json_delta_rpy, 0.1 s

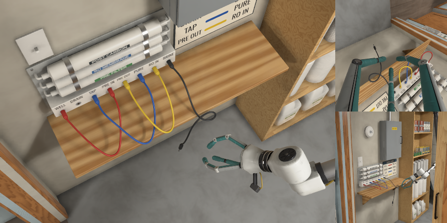R 559 -131 824, 61 42 -67, 46 50 73, 35, tips 0 -24 200, 21 12 200, -21 12 200. Base. Camera 234 211 2092, 37 -21 -90, -49 -87 0

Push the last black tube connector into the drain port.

{"arm": {"position": {"x": 0.6, "y": -5.8, "z": -8.7}, "rotation": {"roll": -3.2, "pitch": -2.0, "yaw": 3.4}}}
